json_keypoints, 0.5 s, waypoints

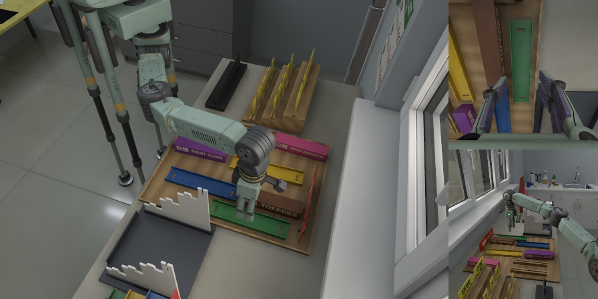R 873 -167 104, 0 0 -100, 45 -89 -1, 59. Base. Camera 1171 -540 897, -47 44 -76, 69 73 0
{"arm": {"points": [873.7, -167.2, 224.5, 855.3, -131.6, 104.7, 891.1, -202.0, 104.3]}, "base": [0.0, 0.0, 0.000]}

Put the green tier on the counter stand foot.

{"arm": {"points": [870.0, -161.5, 152.4, 851.5, -125.9, 32.6, 887.4, -196.2, 32.2]}, "base": [-0.1, -0.6, 0.000]}
